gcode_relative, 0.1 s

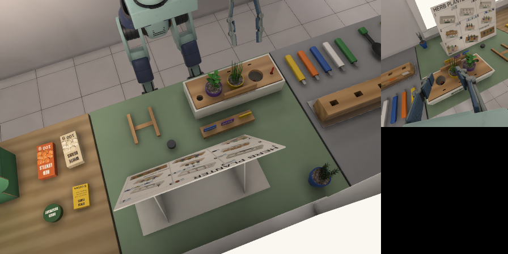R 422 206 204, 75 -18 -64, -23 -97 1, 66. Base. Camera 950 -140 891, -40 10 -91, 35 94 -5

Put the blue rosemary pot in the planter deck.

G91 G1 X18.6 Y12.0 Z0.7 A0.0 B0.0 C0.4 S66.1
